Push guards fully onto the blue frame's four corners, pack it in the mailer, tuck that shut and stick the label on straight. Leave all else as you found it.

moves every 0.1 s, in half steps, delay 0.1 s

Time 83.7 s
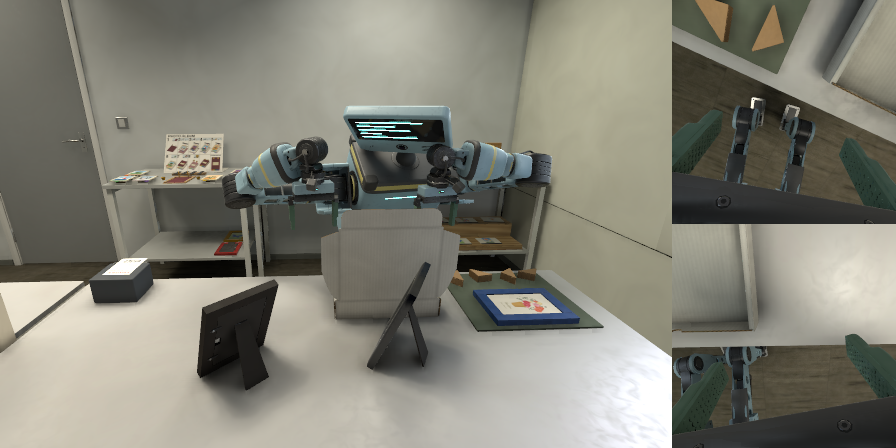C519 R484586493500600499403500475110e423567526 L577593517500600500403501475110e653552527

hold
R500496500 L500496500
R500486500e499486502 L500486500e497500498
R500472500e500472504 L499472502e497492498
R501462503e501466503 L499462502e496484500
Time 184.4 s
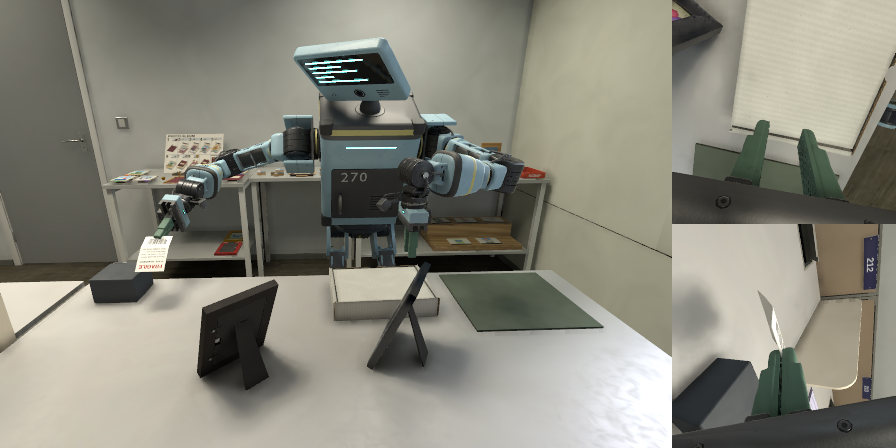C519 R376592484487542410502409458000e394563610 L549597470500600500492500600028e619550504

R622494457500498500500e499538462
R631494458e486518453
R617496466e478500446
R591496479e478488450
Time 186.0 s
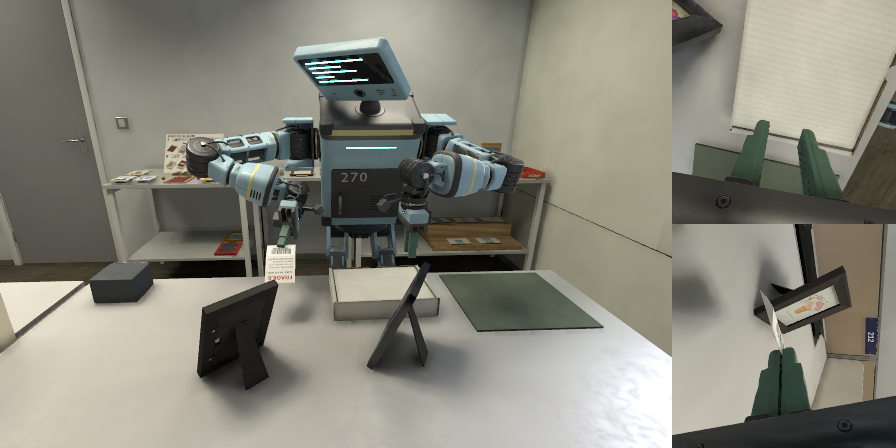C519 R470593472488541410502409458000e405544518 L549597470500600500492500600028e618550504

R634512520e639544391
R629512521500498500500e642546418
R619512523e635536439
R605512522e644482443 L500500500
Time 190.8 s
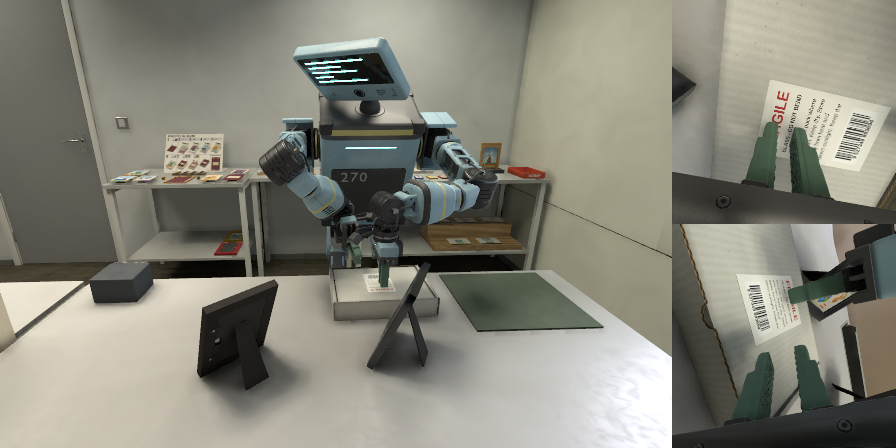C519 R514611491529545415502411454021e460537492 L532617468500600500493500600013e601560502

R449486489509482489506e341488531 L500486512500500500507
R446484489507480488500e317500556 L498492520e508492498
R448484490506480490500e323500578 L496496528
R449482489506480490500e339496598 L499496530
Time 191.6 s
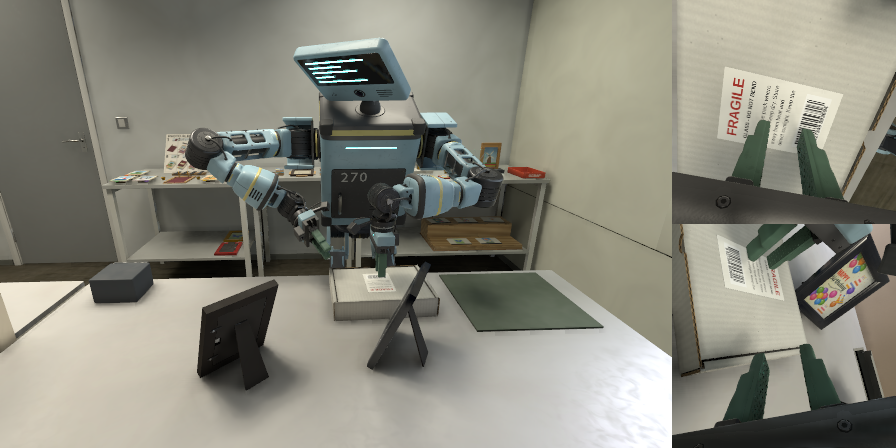C519 R492604486557546432504416446030e397534526 L531616480500600499493501600027e605560503

L499526509
L501526503
L500520500
L500510500
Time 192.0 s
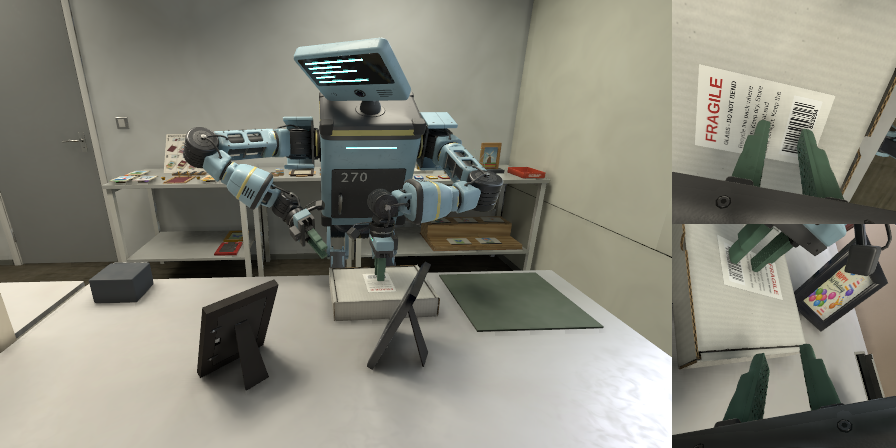C519 R491604486558546433504416446030e396534528 L531621481500600500492500600027e605563504

hold
L500504500
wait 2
L500490500
L500476500502502501503
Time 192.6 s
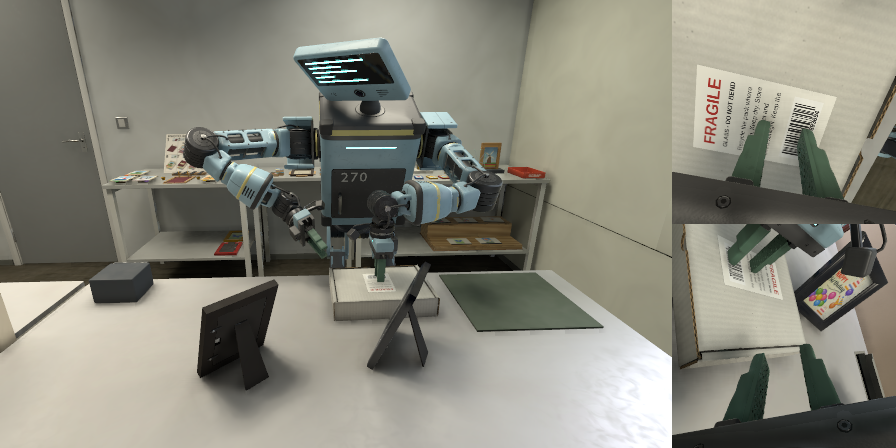C519 R491604486558546433504416446030e397534528 L531620481500600500493500600027e605562504

L505456499
L517440498500500500511
L542428495
L567426492500500500512
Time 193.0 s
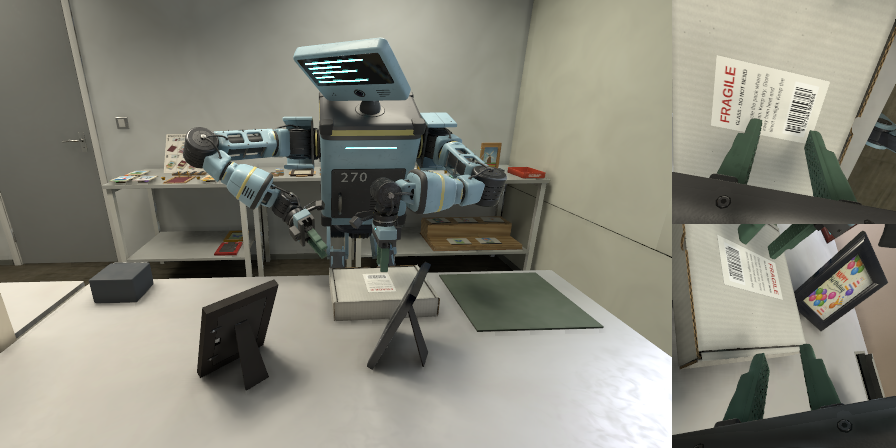C519 R491604486558546433504416446030e397534528 L535608481500600500493500600041e610557503

L583422488
L585424489501500498506e570454515
L572436491e558458515
L551456495
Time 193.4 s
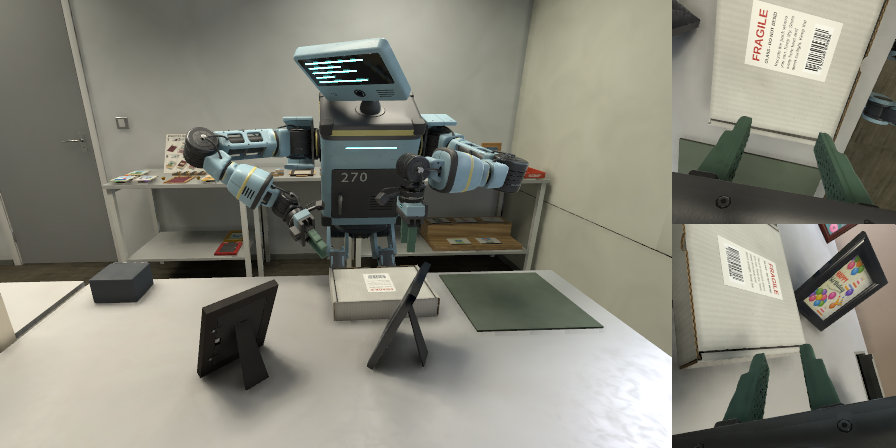C519 R491604486558546433504416446030e396534528 L553592479500600499493500600060e625548506

L527478497
hold
hold
L498500499
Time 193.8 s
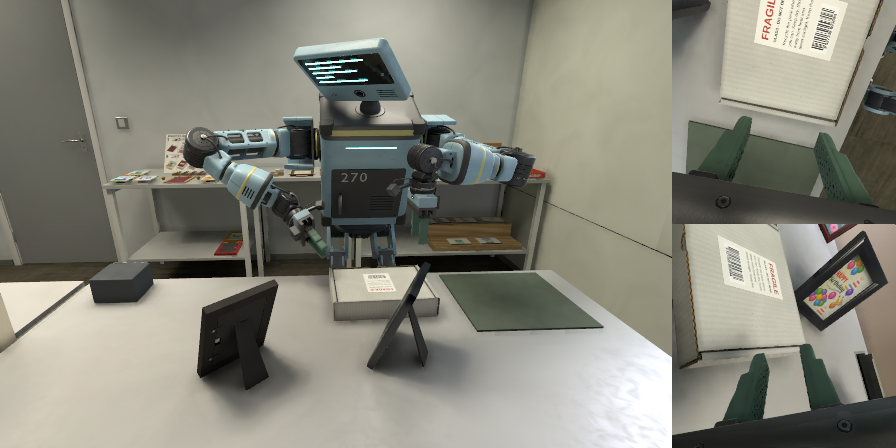C519 R491604486558546433504416446030e396534528 L556589478500600500493500600060e627546507

hold
L500500500
hold
hold
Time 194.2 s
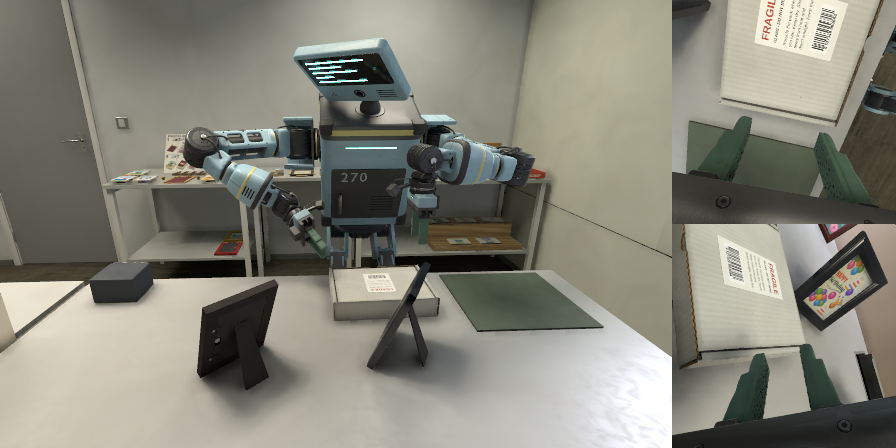C519 R491604486558546433504416446030e396534528 L556589478500600500493500600060e627546507

hold
hold
hold
hold
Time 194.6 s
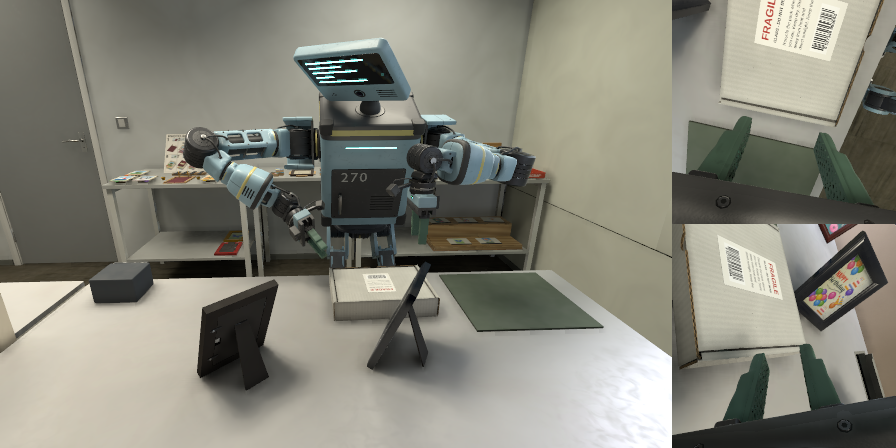C519 R491604486558546433504416446030e396534528 L556589478500600500493500600060e627546507

done
